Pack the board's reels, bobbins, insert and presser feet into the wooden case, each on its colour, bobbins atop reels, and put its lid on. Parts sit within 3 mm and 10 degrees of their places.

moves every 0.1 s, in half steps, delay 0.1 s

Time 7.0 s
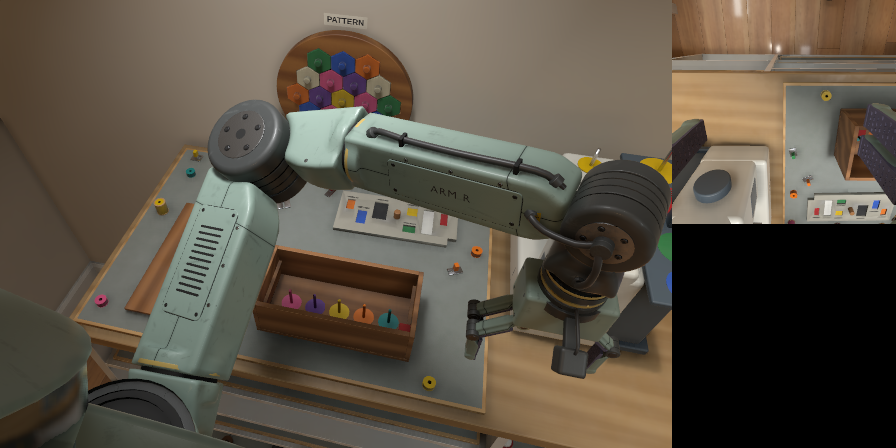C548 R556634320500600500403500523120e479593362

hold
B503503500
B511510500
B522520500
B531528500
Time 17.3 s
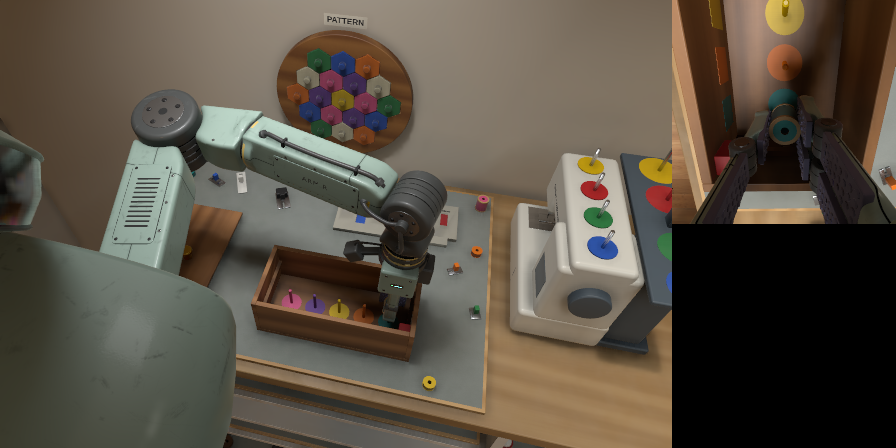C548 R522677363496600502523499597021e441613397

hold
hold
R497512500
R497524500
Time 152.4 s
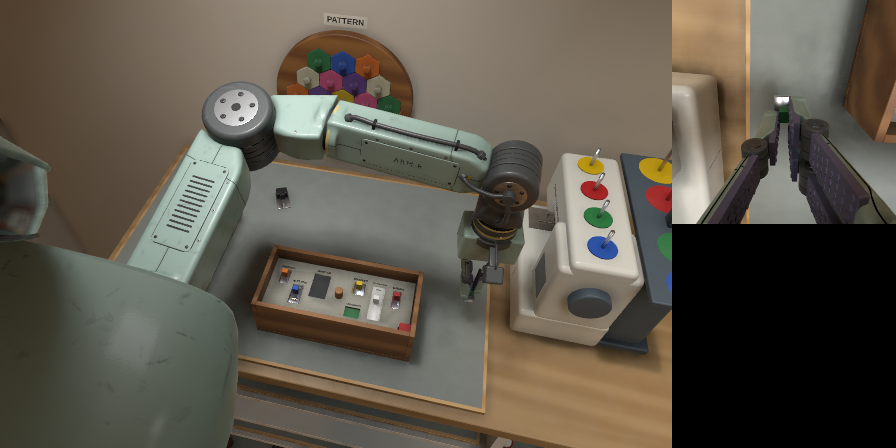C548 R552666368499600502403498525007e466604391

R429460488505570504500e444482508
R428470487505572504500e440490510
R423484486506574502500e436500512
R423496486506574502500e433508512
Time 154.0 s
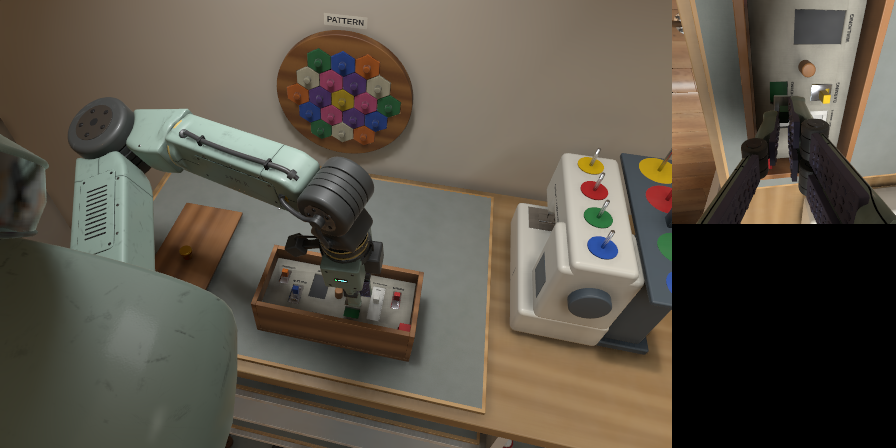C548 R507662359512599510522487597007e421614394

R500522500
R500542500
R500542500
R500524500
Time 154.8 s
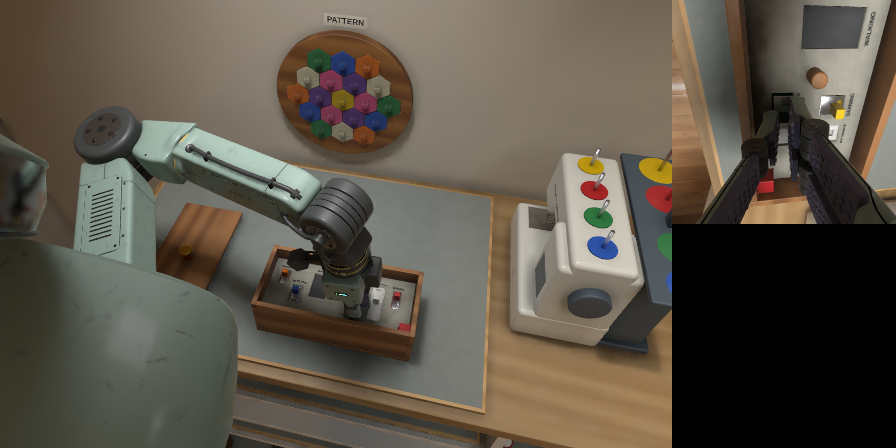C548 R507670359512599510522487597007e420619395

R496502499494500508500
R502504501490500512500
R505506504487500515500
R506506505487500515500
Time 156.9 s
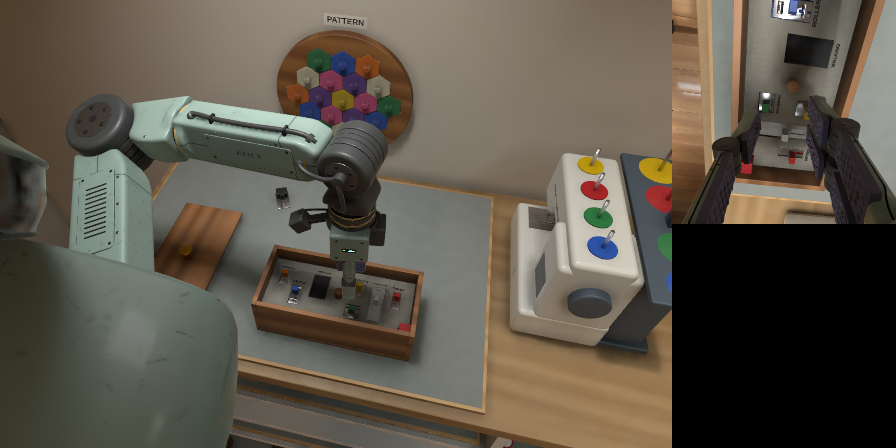C548 R503658369500600500501500600040e416613393

R455520602500432500500e434502477
R457520599500434500500
R459520601502434501500
R457524602502434501500
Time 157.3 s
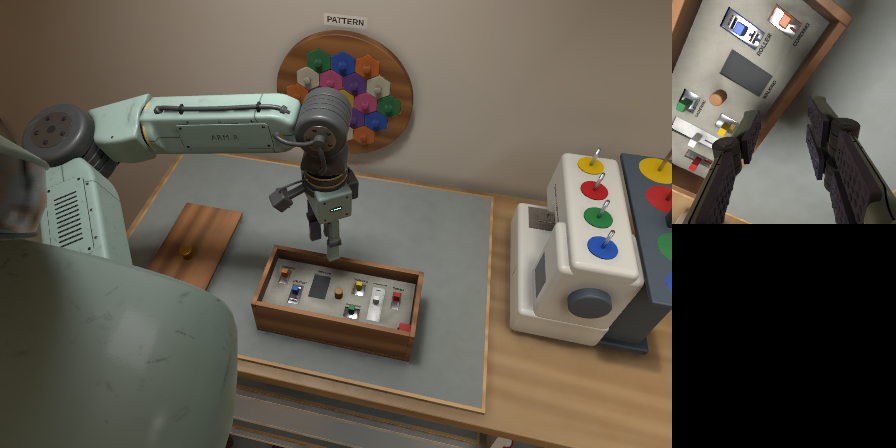C548 R494662391500600500454500589040e404614388

R457526599500434500500e470504486
R458528598500434500500e478504489
R457528599502434501500e485504493
R459530601503436500500e490510497
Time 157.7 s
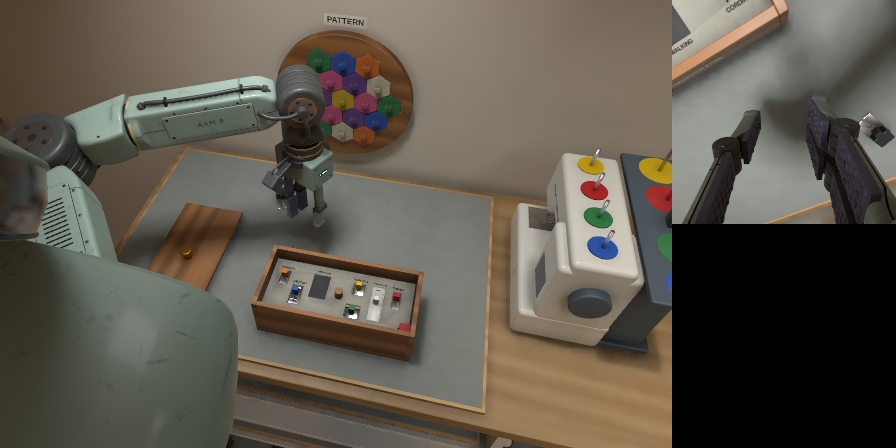C548 R484668412500600499417500556040e399616386

R459530601503436500500e497510500
R458530598503436500500e499514502
R463528586502442501500e506512505
R468524577502450501500e512508507
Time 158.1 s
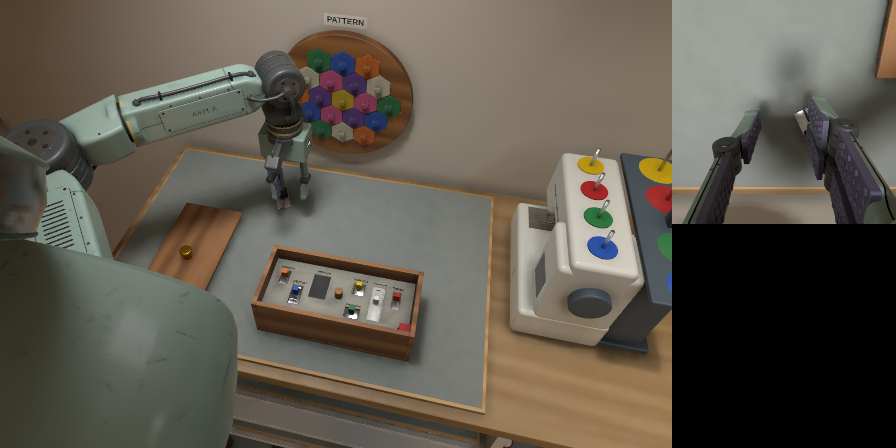C548 R475674433500600499401500513040e399618386

R481516552503466500500
R490508531503480500500
R497502513
R500502503500498500500
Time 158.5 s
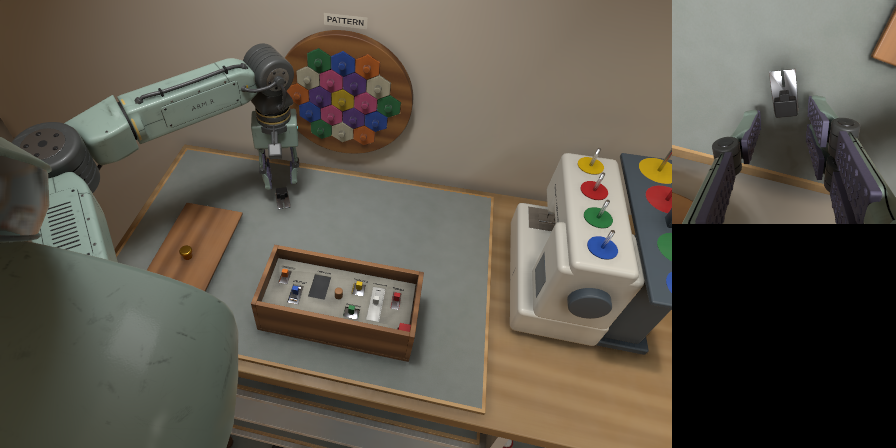C548 R471677442500600499401500490040e400619387

hold
hold
R500498500
hold
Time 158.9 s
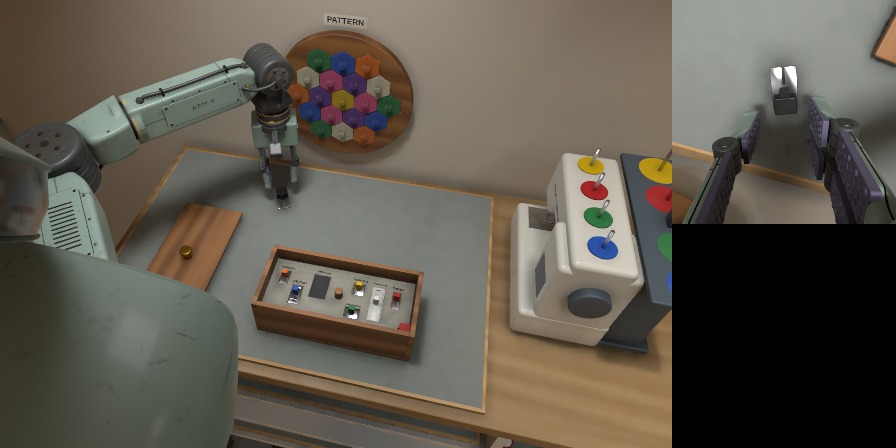C548 R471677443500600499401500490040e400620387

hold
R500498500
hold
hold
hold
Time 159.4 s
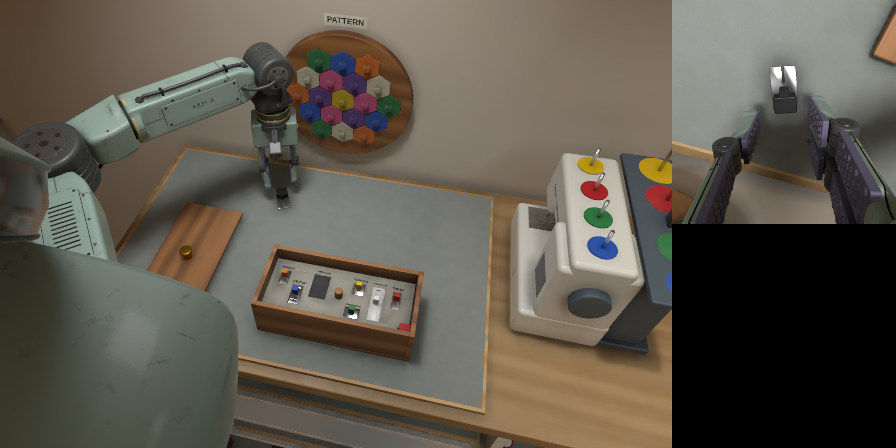C548 R471677443500600499401500490040e400619387

R501508498500494500500
R500520497500488500500
R498534496500488500500
R497544497500492500500
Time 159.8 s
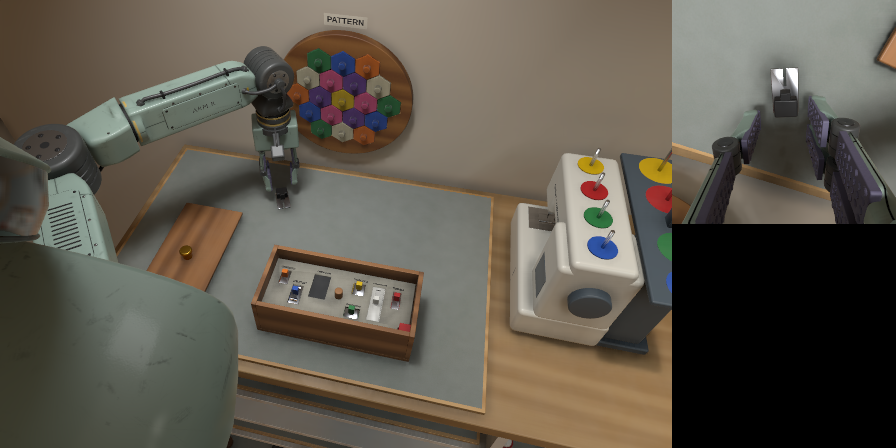C548 R471681442500600499401500484040e399622387

R498536499500496500500
R500520500500498500476
R500510500
R500506500
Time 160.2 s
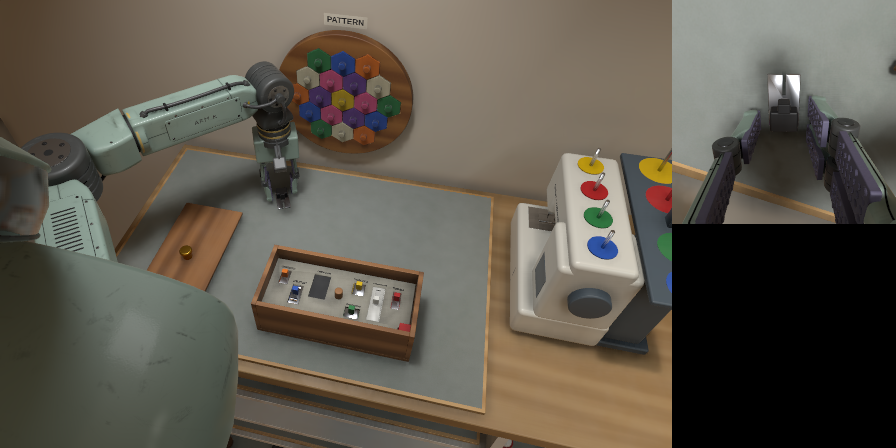C548 R471686442500600499402500482034e399625387

hold
hold
hold
hold
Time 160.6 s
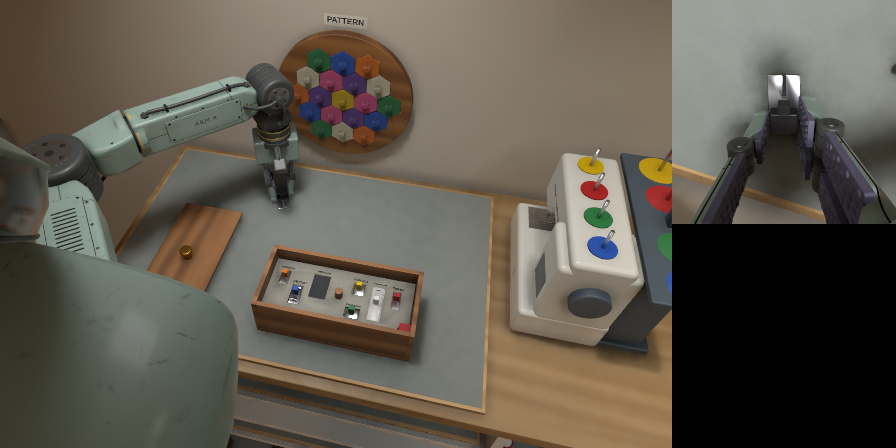C548 R471686442500600499402500482023e399625387

hold
R500500500500500500490
hold
R501502498
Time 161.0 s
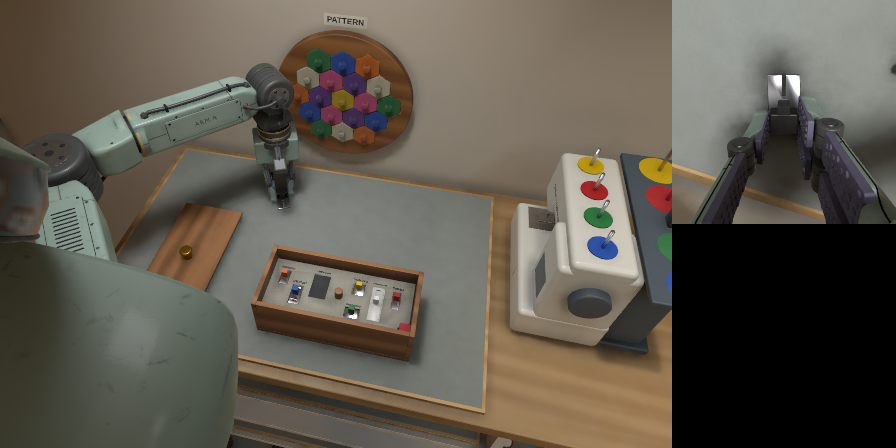C548 R471686442500600499402500482023e399625387

Re498494499
hold
R500502500
hold
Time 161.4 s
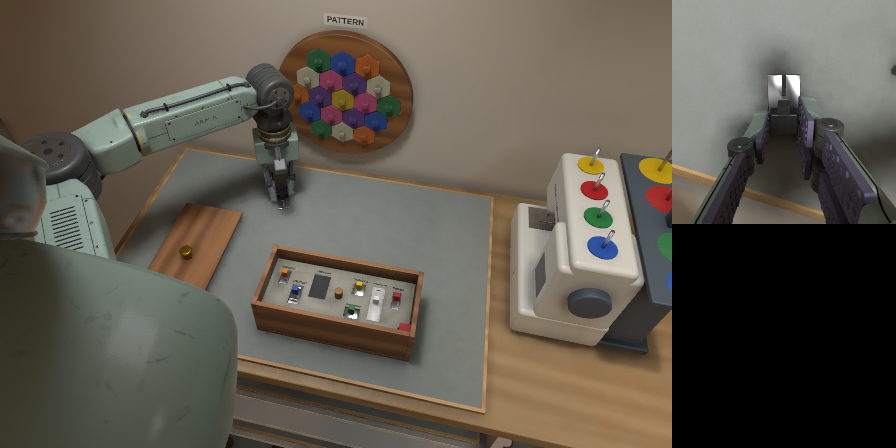C548 R471686442500600499402500482023e399624387

R500500500
R500488500
R500470500500502500500
R501448496500508500500
R503436490500516500500
R508442475502534501500e494470492
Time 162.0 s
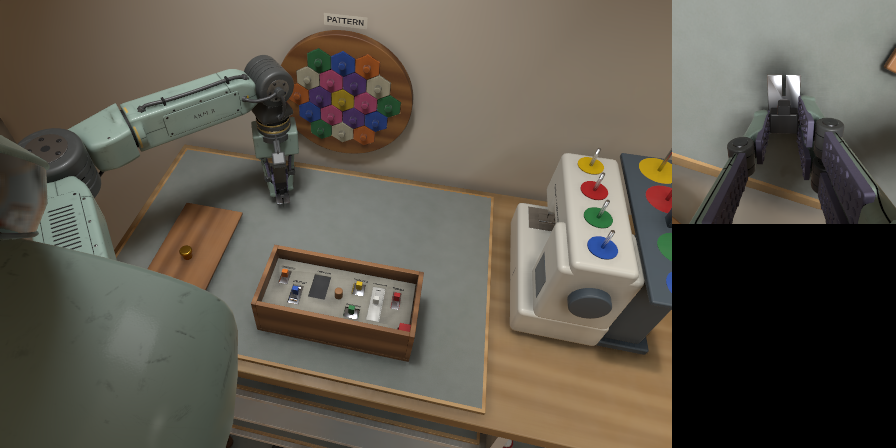C548 R471679441500600500401500486023e399620387

R511456462502554501500e492470491
R514472452500568503500
R515482447500576503500
R516486443502580501500
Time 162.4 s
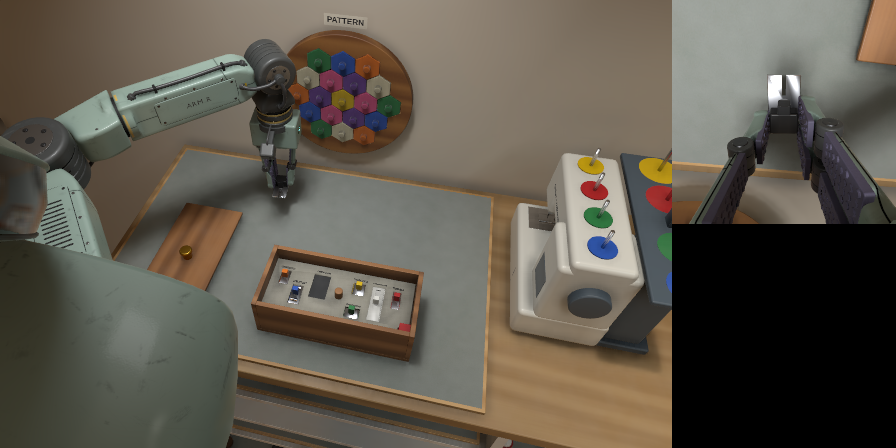C548 R473670433499600501404498526023e397616385

R516486443500582500500e489500494
R515486445499580502500e488496493
R515486445502580501500e489500494
R516488443502582501500e493504496
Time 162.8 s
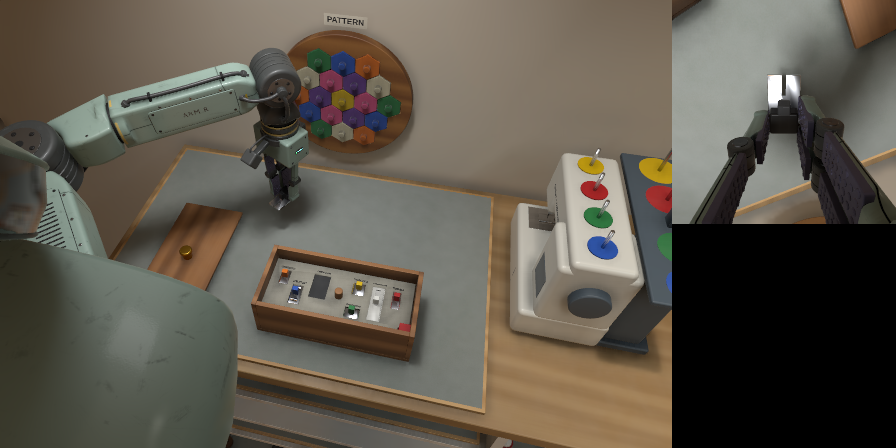C548 R477667421499600503435497576023e394616384

R517486444502582501500e494506498
R519486443500582500500e496508499
R516486443501582498500e494510498
R516486443501580498500e497512500
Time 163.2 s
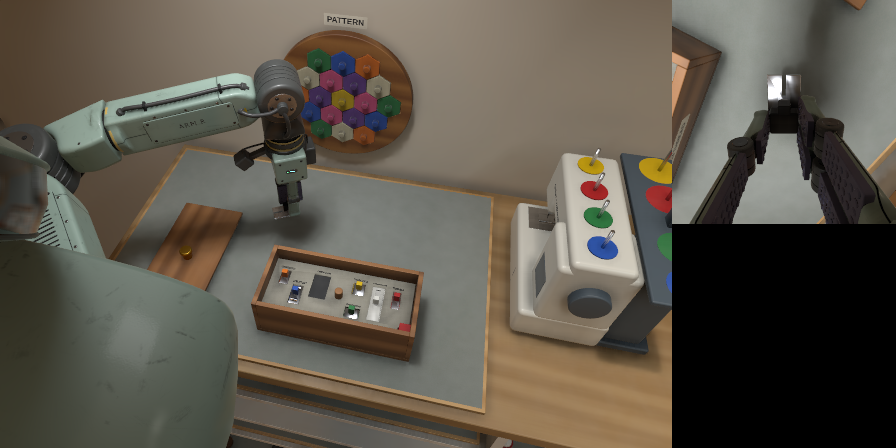C548 R481664409501600504489496599023e393618383

R516486443500580500500e500512503
R516490443500580500500e505510504
R516492443501582498500
R516494443500580497500
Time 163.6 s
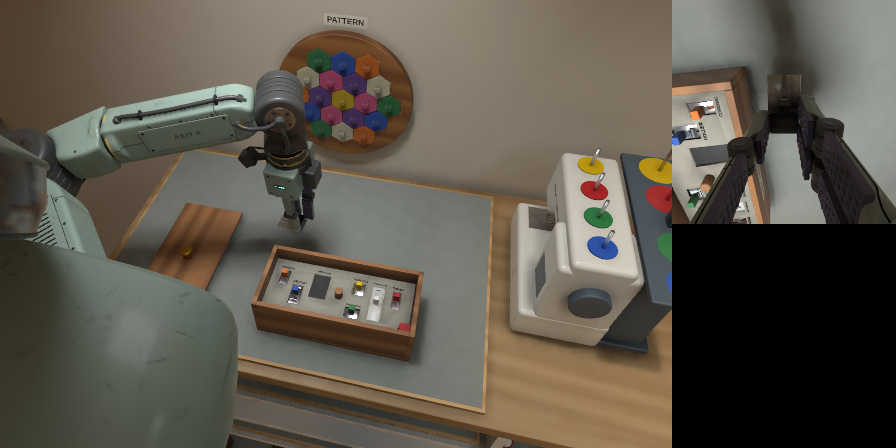C548 R484662397505600504547494588023e393621384

R516496443498580499500e504488501
R517498442500582500500e506482502
R516498443501582498500e511498506
R517500442500582497500e520522514
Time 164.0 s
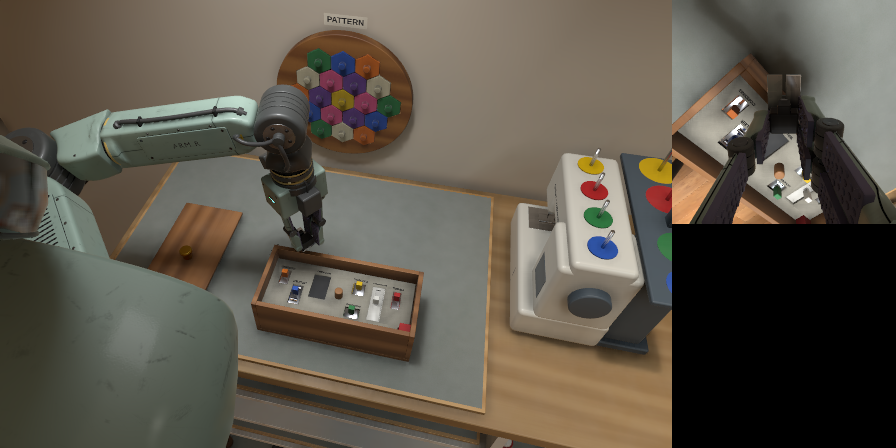C548 R487661385507600501588493547023e395620385

R515502445498580499500e523526516
R515504447498574499500e527526517
R513508456498564499500e520506511
R509508471498542499500e509484502
